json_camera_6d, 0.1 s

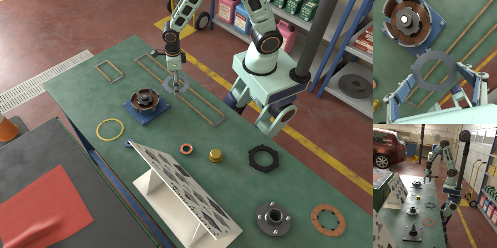R -47 -190 1354, 4 59 81, -10 -80 59, 120. Base. Camera 1077, -3 -59 -80
{"arm": {"position": [-0.047, -0.190, 1.354], "rotation": [-0.994, 0.105, -0.027, -0.101, -0.800, 0.592], "gripper": 0.120}, "base": [0.000, 0.000, 0.000]}

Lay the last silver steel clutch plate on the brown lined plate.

{"arm": {"position": [-0.088, -0.180, 1.343], "rotation": [-0.990, 0.133, -0.048, -0.135, -0.796, 0.590], "gripper": 0.111}, "base": [0.000, 0.000, 0.000]}
